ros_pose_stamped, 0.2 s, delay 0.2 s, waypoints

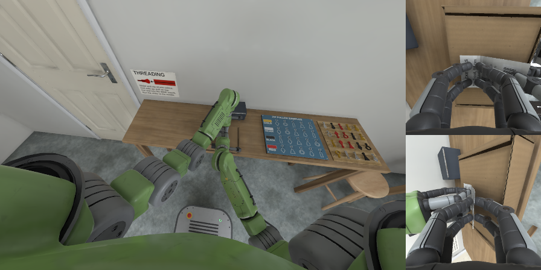R 521 -43 99, 82 -1 -57, -57 0 -82, 0, tips 18 -8 147, 18 8 146, -18 8 146, -18 -8 146. L 592 -45 80, 4 0 -100, -100 0 -4, 4, tips 18 10 146, 18 -10 146, -18 -9 146, -18 10 146. Base. Camera 99 9 749, 55 7 -83, 13 -99 0
right_pose: {position: {x: 0.5209, y: -0.0433, z: 0.0995}, orientation: {x: -0.626, y: 0.628, z: -0.329, w: 0.325}}
right_gripper: {position: 0.0000}
right_thumb: {thumb_x: 0.0180, thumb_y: -0.0078, thumb_z: 0.1466}
right_index: {index_x: 0.0184, index_y: 0.0078, index_z: 0.1456}
right_middle: {middle_x: -0.0184, middle_y: 0.0077, middle_z: 0.1457}
right_ring: {ring_x: -0.0184, ring_y: -0.0083, ring_z: 0.1457}
left_pose: {position: {x: 0.5924, y: -0.0446, z: 0.0795}, orientation: {x: -0.705, y: 0.709, z: -0.013, w: 0.012}}
left_gripper: {position: 0.0037}
left_thumb: {thumb_x: 0.0181, thumb_y: 0.0102, thumb_z: 0.1465}
left_index: {index_x: 0.0184, index_y: -0.0095, index_z: 0.1464}
left_middle: {middle_x: -0.0184, middle_y: -0.0094, middle_z: 0.1464}
left_ring: {ring_x: -0.0184, ring_y: 0.0099, ring_z: 0.1463}
base: {forward: 0.0000, left: 0.0000, turn_left: 0.000}

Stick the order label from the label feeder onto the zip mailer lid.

right_pose: {position: {x: 0.5220, y: -0.0439, z: 0.0995}, orientation: {x: -0.623, y: 0.631, z: -0.330, w: 0.324}}
right_gripper: {position: 0.0074}
right_thumb: {thumb_x: 0.0180, thumb_y: -0.0114, thumb_z: 0.1466}
right_index: {index_x: 0.0184, index_y: 0.0118, index_z: 0.1456}
right_middle: {middle_x: -0.0184, middle_y: 0.0100, middle_z: 0.1457}
right_ring: {ring_x: -0.0184, ring_y: -0.0108, ring_z: 0.1457}
left_pose: {position: {x: 0.5912, y: -0.0426, z: 0.0711}, orientation: {x: -0.701, y: 0.713, z: -0.012, w: 0.013}}
left_gripper: {position: 0.0042}
left_thumb: {thumb_x: 0.0191, thumb_y: 0.0100, thumb_z: 0.1466}
left_index: {index_x: 0.0184, index_y: -0.0101, index_z: 0.1463}
left_middle: {middle_x: -0.0184, middle_y: -0.0109, middle_z: 0.1473}
left_ring: {ring_x: -0.0184, ring_y: 0.0102, ring_z: 0.1464}
base: {forward: -0.0002, left: 0.0006, turn_left: 0.000}
